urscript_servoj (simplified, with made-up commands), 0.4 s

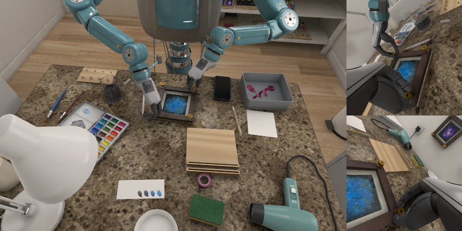R joints 81 22 -95 81 49 -46 44, 588 -37 47, 1 0 -100, 86 51 1, 13, tips 15 32 125, 24 59 125, 7 60 126. L joints 47 44 -63 120 37 -63 29, 442 111 47, 0 0 -100, -77 63 0, 12, tips 15 -33 125, 24 -59 126, 7 -61 126. Torso joints 269. Base. Camera 1071 98 672, -60 -8 -80, -12 99 0
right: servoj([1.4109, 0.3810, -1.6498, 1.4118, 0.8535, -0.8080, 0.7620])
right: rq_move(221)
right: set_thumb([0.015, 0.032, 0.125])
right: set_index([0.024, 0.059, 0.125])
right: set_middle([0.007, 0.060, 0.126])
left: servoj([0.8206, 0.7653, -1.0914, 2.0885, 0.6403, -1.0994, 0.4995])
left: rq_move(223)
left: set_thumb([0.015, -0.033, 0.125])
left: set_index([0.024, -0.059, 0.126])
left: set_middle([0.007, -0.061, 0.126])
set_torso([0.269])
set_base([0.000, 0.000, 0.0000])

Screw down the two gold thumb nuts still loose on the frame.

right: servoj([1.3681, 0.3392, -1.6017, 1.4417, 0.6660, -1.0110, 1.0901])
right: rq_move(255)
right: set_thumb([0.016, 0.047, 0.120])
right: set_index([0.022, 0.053, 0.123])
right: set_middle([0.006, 0.052, 0.122])
left: servoj([0.9030, 0.7994, -1.1419, 2.0110, 0.9003, -0.9727, 0.1554])
left: rq_move(255)
left: set_thumb([0.017, -0.051, 0.118])
left: set_index([0.022, -0.050, 0.122])
left: set_middle([0.006, -0.049, 0.122])
set_base([0.000, 0.000, -0.0002])
